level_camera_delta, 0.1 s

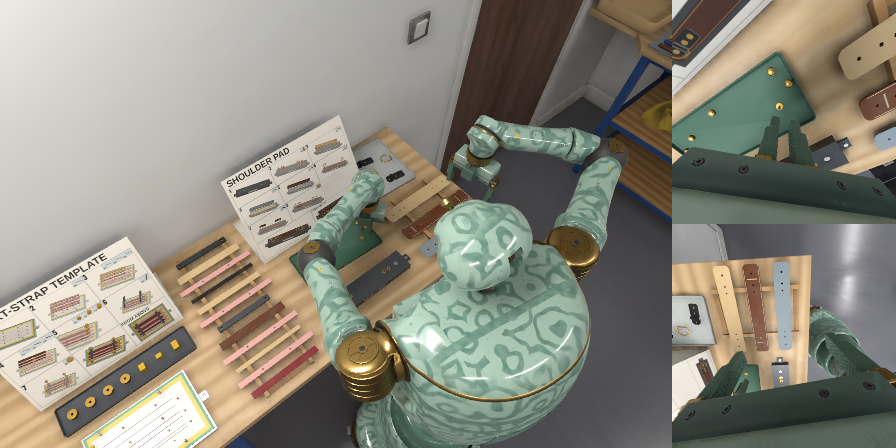R 341 1032 796, 0 100 0, 74 0 -67, 110. L 59 1213 777, -1 100 -5, 98 0 -18, 14. Base. Camera 1277, -2 84 55, 100 3 0

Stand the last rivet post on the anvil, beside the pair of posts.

R500500500 L493519511504501500500 B500500500
